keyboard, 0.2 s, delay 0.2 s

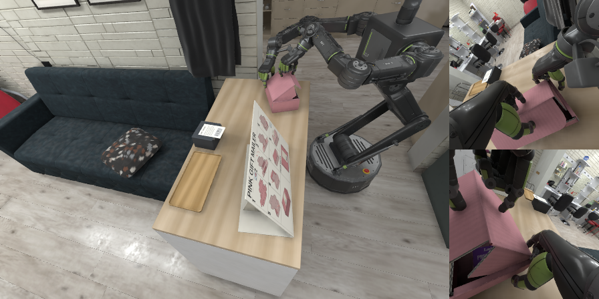R 171 705 1089, 6 97 -23, -66 -13 -74, 40, tips 15 9 125, 15 85 125, 6 43 74, -10 40 66, -21 39 59. L 254 614 1023, 0 100 -1, 99 0 11, 27, tips 15 -17 124, 15 -75 125, 7 -43 74, -10 -40 66, -22 -39 60. Base. Camera 761, -10 75 65, 99 13 0

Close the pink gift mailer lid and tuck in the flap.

R> x1 middle 0 0 1 L> d2 f11 j4 x12
